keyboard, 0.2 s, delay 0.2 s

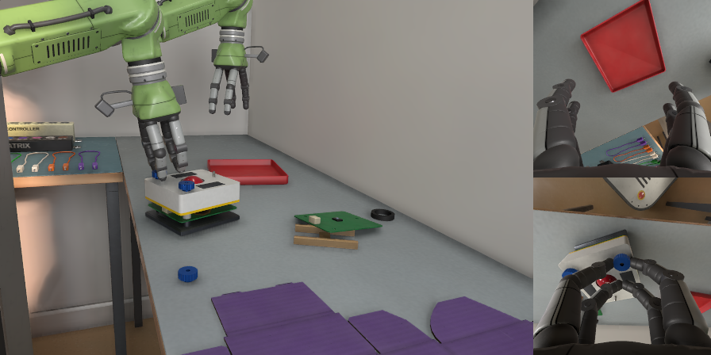R -163 179 708, 18 98 10, -46 0 89, 19, tips 18 -17 146, 18 18 146, -18 5 146, -18 -5 146. L -86 100 1041, 0 100 0, -24 0 -97, 126, tips 18 74 147, 18 -74 147, -18 -74 147, -18 74 147. Base. Camera 270, 1 26 97, 100 -4 0

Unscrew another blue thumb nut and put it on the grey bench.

R> a6 f1 w3 q25 x15
